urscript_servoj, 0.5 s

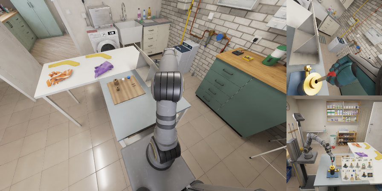R joints 8 18 -30 90 0 38 16, 486 -299 247, 1 0 -100, 64 -77 1, 12, tips 13 25 104, 18 49 105, 3 52 105. Torso joints 577. Base. Head -26 50. Camera 9 124 695, 58 -28 -77, -44 -90 0
servoj([0.1405, 0.3212, -0.5313, 1.5714, -0.0068, 0.6557, 0.2828])
rq_move(216)
set_thumb([0.013, 0.025, 0.104])
set_index([0.018, 0.049, 0.105])
set_middle([0.003, 0.052, 0.105])
set_torso([0.577])
set_base([0.000, 0.000, 0.0000])
set_head([-0.4539, 0.8720])

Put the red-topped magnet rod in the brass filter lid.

servoj([0.1379, 0.3302, -0.5321, 1.5761, -0.0104, 0.6480, 0.2886])
rq_move(254)
set_thumb([0.013, 0.034, 0.102])
set_index([0.017, 0.044, 0.104])
set_middle([0.004, 0.048, 0.103])
set_base([0.000, 0.000, 0.0003])
set_head([-0.4521, 0.8718])
